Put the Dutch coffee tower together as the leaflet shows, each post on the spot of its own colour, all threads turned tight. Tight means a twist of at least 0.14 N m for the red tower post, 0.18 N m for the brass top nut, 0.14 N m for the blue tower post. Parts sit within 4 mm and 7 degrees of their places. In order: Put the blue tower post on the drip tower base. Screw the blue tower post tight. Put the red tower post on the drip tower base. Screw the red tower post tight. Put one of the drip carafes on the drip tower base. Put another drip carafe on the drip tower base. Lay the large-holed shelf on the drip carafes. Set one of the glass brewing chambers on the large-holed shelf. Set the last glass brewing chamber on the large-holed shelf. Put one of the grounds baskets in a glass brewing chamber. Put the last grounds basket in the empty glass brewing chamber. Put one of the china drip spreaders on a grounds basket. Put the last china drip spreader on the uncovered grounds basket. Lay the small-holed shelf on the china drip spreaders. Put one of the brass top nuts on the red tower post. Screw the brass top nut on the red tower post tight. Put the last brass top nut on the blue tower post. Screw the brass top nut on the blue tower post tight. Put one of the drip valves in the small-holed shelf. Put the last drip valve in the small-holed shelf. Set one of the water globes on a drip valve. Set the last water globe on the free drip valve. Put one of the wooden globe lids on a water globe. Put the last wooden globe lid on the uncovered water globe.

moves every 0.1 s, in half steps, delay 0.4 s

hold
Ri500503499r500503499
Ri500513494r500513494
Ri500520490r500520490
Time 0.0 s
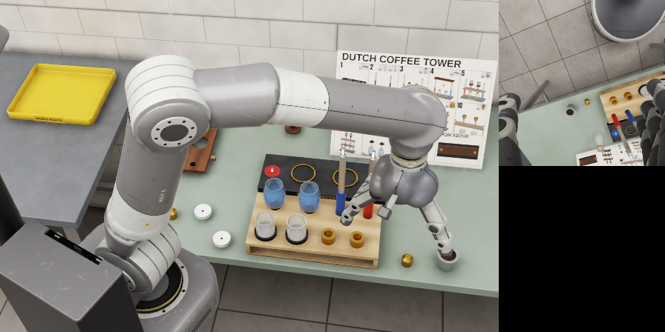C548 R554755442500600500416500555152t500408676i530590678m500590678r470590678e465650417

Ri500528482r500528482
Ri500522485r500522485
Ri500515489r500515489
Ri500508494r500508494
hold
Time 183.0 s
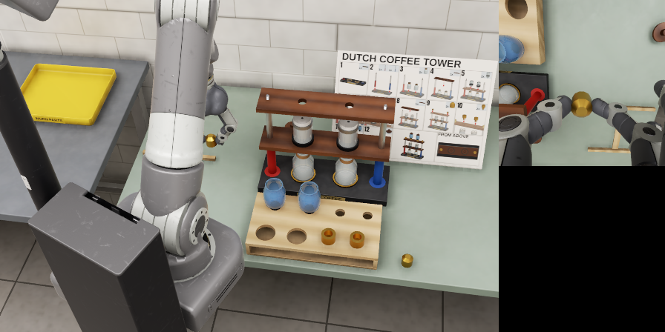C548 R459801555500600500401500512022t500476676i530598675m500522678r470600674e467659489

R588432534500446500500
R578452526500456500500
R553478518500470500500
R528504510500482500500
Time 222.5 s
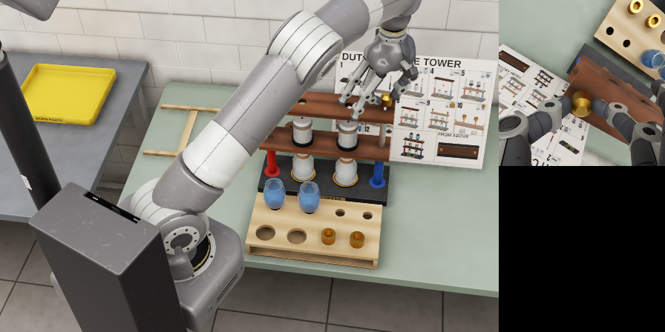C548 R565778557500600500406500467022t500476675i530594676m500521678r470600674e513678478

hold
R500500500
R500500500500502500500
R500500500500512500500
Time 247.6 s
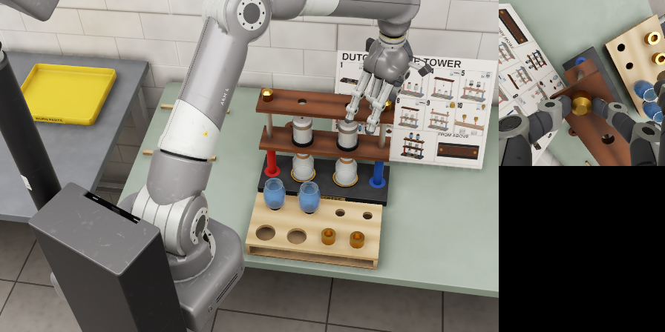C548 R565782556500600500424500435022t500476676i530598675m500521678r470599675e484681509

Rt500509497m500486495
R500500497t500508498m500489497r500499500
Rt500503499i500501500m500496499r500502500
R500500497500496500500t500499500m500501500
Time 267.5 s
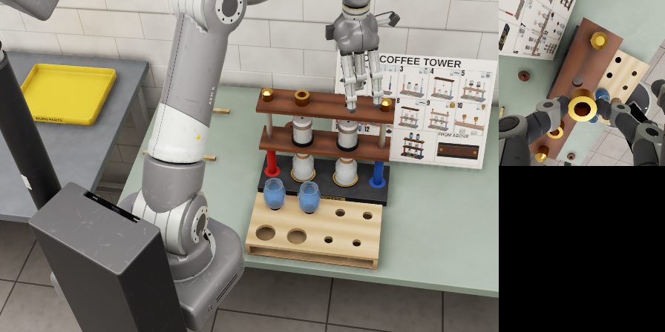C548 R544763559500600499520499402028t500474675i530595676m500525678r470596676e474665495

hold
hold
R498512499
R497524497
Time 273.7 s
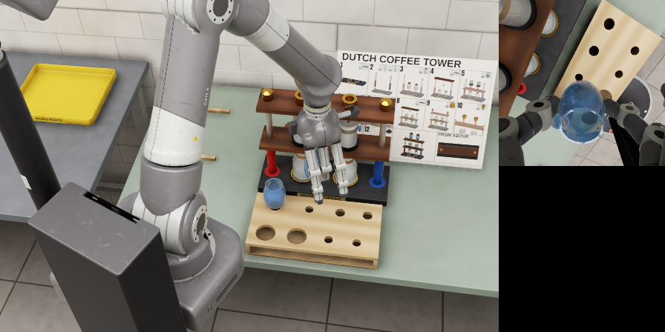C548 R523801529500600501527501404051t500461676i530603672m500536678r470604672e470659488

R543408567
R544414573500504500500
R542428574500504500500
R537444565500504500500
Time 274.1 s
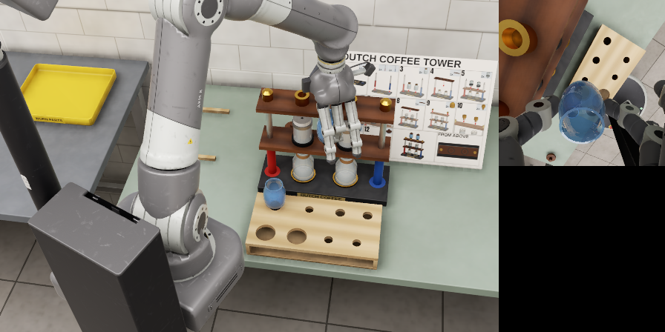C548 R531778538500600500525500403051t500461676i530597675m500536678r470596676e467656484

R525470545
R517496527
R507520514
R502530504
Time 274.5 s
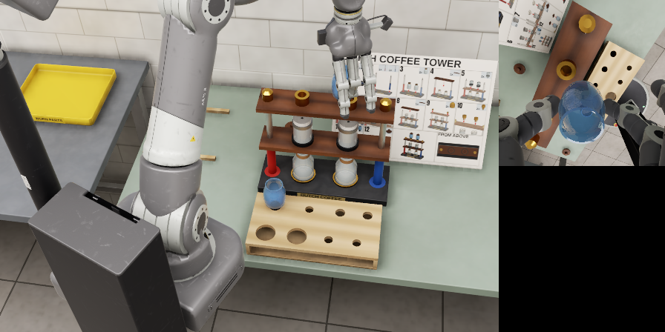C548 R540759553500600500522500402051t500461676i530594676m500536678r470595676e470660490

R500522500
hold
hold
R498512499
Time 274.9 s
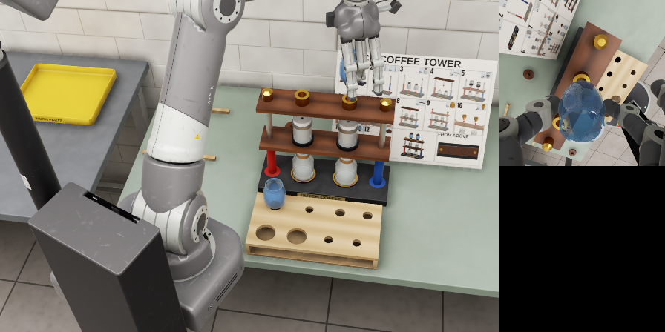C548 R544757560500600500521500402051t500461676i530594676m500536678r470595676e473664496

R500524500e507504501
R500530500
R501528498
R500524500
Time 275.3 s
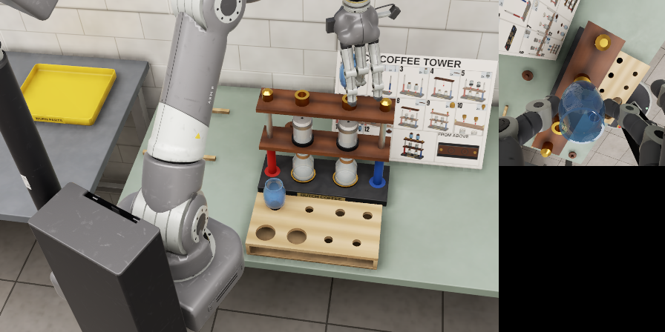C548 R544760560500600500521500402051t500461676i530594676m500536678r470595676e474665496

R499526502
R502522501
hold
hold
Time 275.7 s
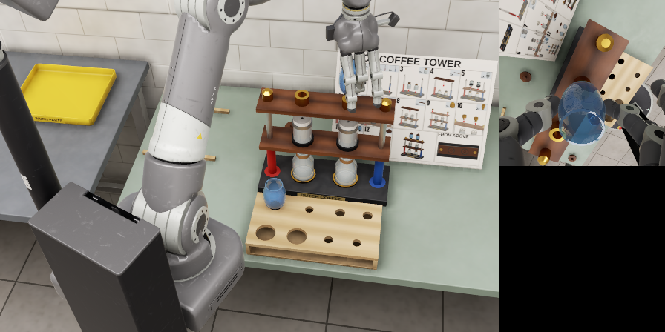C548 R544765560500600500521500402051t500462676i530594676m500536678r470595676e475666497

R500508500
R500506500
R500494500
R500482500
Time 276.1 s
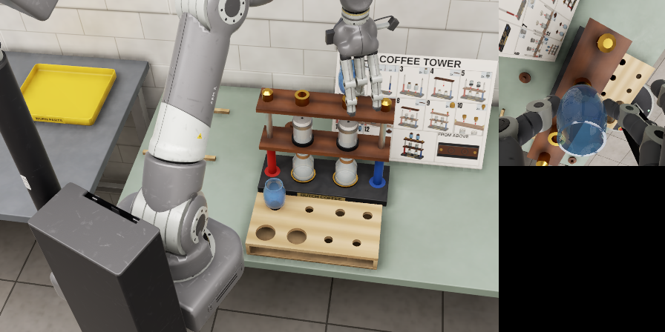C548 R544767560500600500521500402050t500462675i530594676m500536677r470595676e475666497

R500472500
R498468499
R500480500
hold
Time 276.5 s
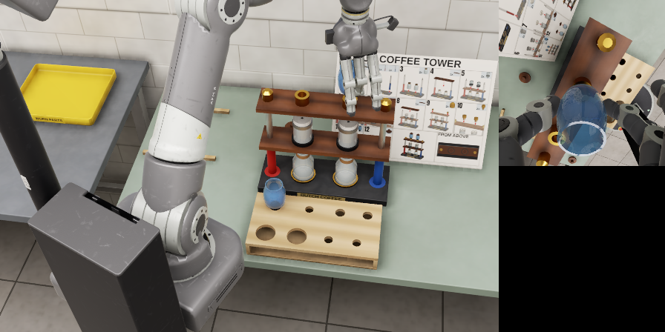C548 R544767560500600500521500402050t500462675i530594676m500536678r470595676e475666497

R500500500
hold
hold
hold
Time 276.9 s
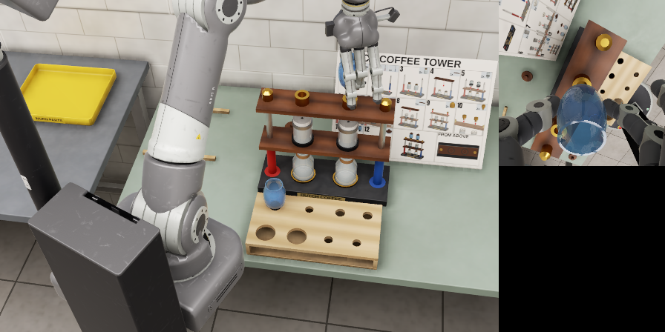C548 R544762560500600500521500402050t500462675i530594676m500536678r470595676e474665496

R502502501501500506500
R503506503500500510500
R504514501501500508500
R503520500501500506500
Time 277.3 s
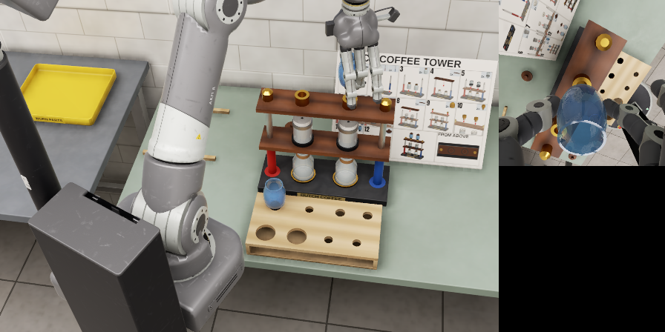C548 R544762560500600500521500402050t500462675i530594676m500536678r470595676e474665496

R500512500
hold
hold
hold
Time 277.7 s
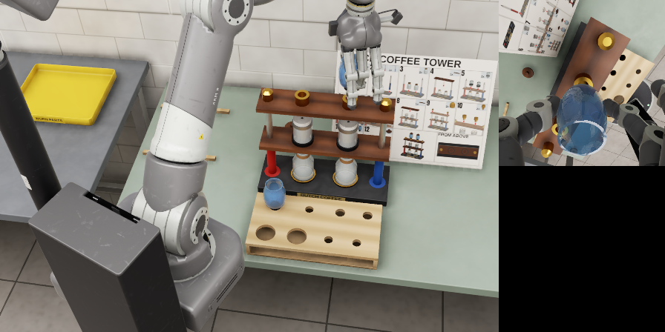C548 R545763561495600500521501402050t500462675i530594676m500536678r470595676e477667497

R500510500
R500520500
R500516500
hold
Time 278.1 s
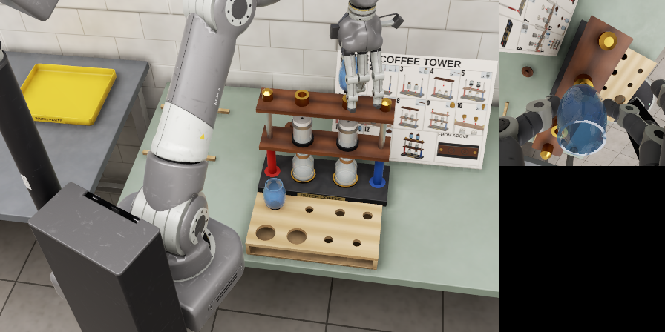C548 R544765561494600500521501402050t500462675i530594676m500536678r470595676e478668498

hold
hold
R498498499
R498490499
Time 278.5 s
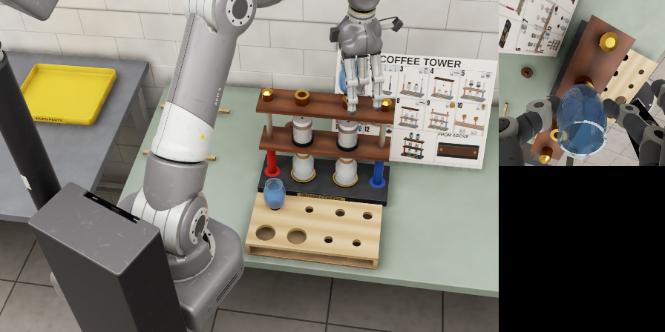C548 R545767561494600500521502402050t500462675i530594676m500536678r470595676e478668499

R500484500
R500482500
R500488500
hold
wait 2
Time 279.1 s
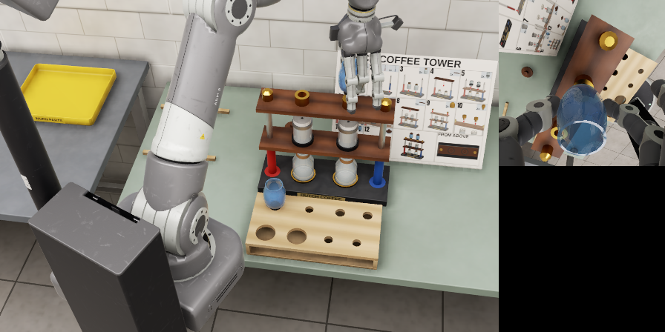C548 R544765561494600500521502402050t500462675i530594676m500536678r470595676e478668498

R503506500
R504512501
R502516501
R500516500
R500510500
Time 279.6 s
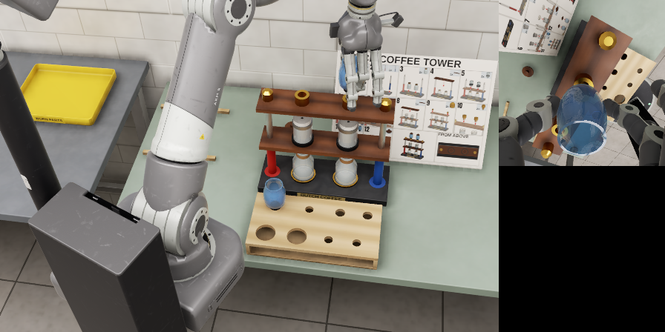C548 R544764561494600500521501402050t500462675i530594676m500536678r470595676e478668498

hold
hold
R501498498
R500490497
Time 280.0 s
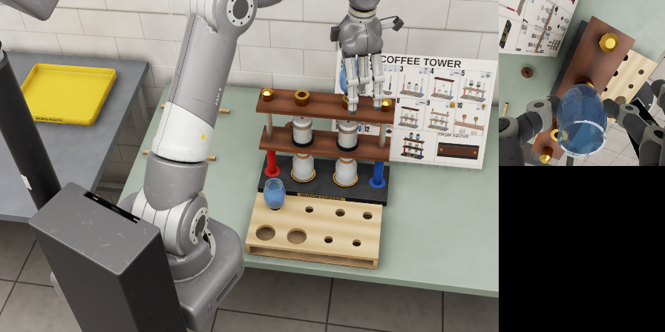C548 R545767561494600500521502402050t500462675i530594676m500536678r470595676e478669499

R500484500
R500482500
R500488500
hold
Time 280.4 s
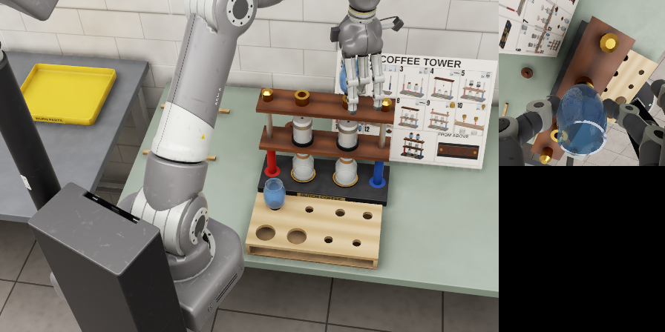C548 R545767561494600500521501402050t500462675i530594676m500536678r470595676e478669499

hold
hold
R496502499
R494506498
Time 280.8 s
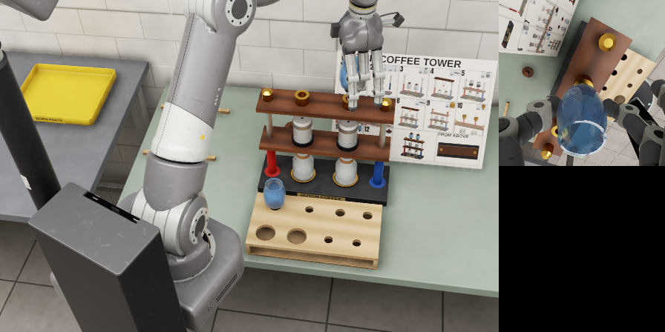C548 R545764561494600500521501402050t500462675i530594676m500536678r470595676e478668498

R494506498
R497508500
R500512500
R500516500
R500510500
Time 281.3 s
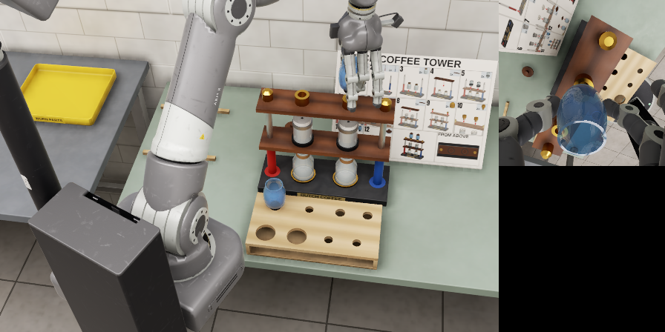C548 R544765561494600500521501402050t500462675i530594676m500536678r470595676e478668498

R498504499
hold
hold
R500498500
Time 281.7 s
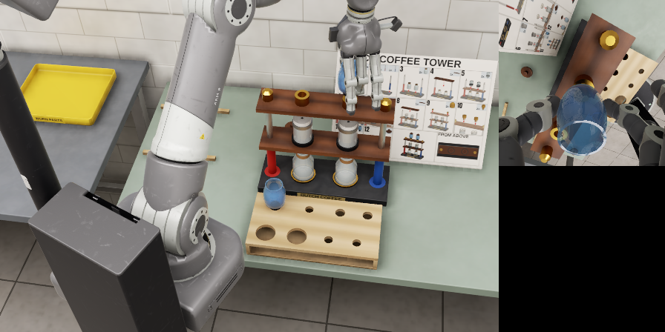C548 R544767561494600500521501402050t500462675i530594676m500536678r470595676e478668498

R500490500
R500484500
R500482500
R500488500
hold
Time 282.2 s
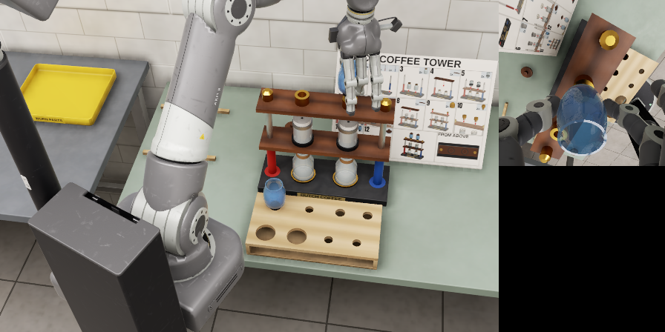C548 R544767561494600500521502402050t500462675i530594676m500536678r470595676e478668498

hold
hold
R500508497
R501516496
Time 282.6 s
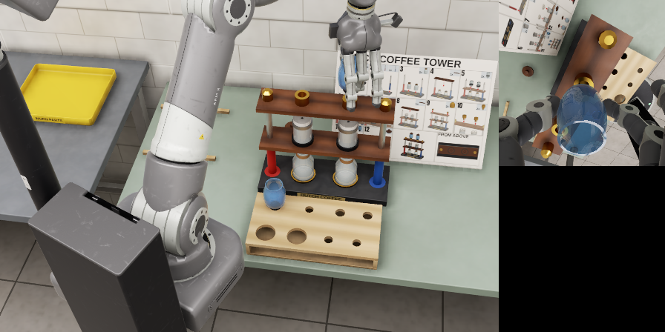C548 R544764561494600500521501402050t500462675i530594676m500536678r470595676e477667498

R503518497
R501516498
R500510500
hold
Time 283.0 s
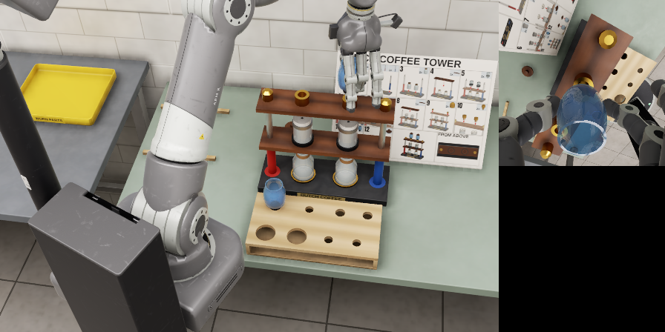C548 R544765561494600500521501402050t500462675i530594676m500536678r470595676e477667498

R500500500
hold
hold
hold
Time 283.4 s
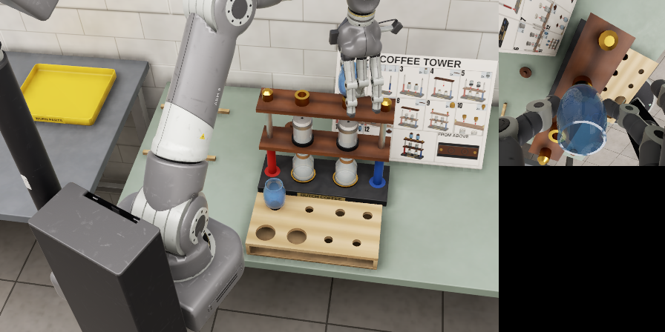C548 R544768560494600500521501402050t500462675i530594676m500536678r470595676e478668498

hold
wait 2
R500506500
R500514500
R500516500
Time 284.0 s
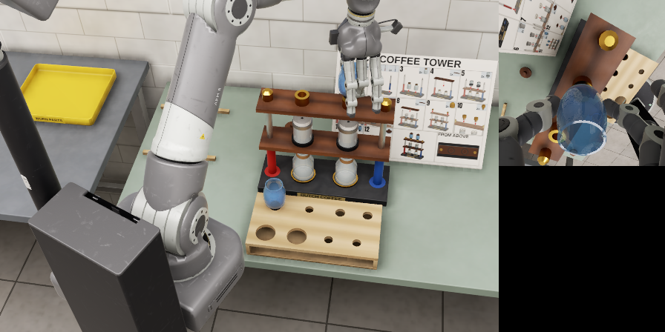C548 R544768560494600500521501402050t500462675i530594676m500536678r470595676e478668499

R500512500
R500506500
hold
hold
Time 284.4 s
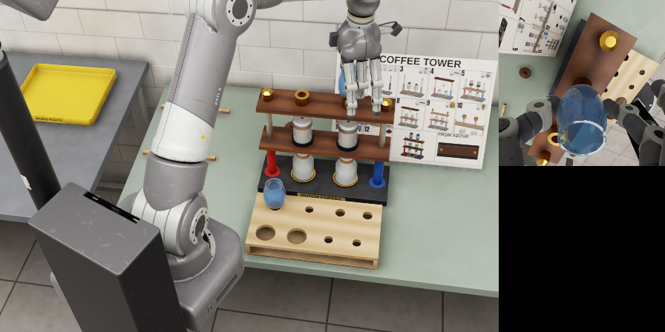C548 R544770560494600500521501402050t500462675i530594676m500536678r470595676e478669499

R500500500
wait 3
R500500500
hold
hold
